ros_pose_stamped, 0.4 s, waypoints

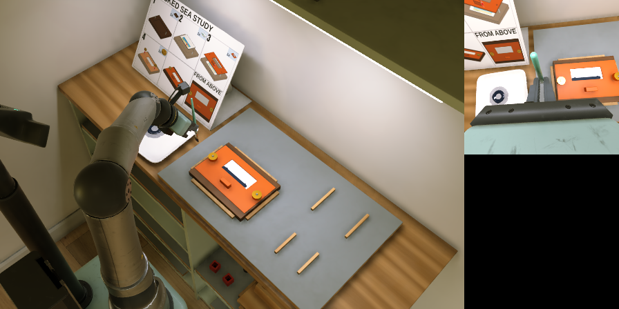R 436 239 159, 61 0 -80, 0 -100 0, 8. Base. Camera -104 -497 1203, 42 44 -79, 73 -69 0
pose: {position: {x: 0.4365, y: 0.2393, z: 0.1589}, orientation: {x: -0.947, y: 0.001, z: -0.320, w: 0.001}}
gripper: {position: 0.0078}
base: {forward: 0.0000, left: 0.0000, turn_left: 0.000}

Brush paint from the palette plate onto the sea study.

pose: {position: {x: 0.4533, y: 0.1407, z: 0.1489}, orientation: {x: -0.947, y: 0.002, z: -0.320, w: -0.001}}
gripper: {position: 0.0004}
base: {forward: 0.0000, left: -0.0005, turn_left: 0.000}
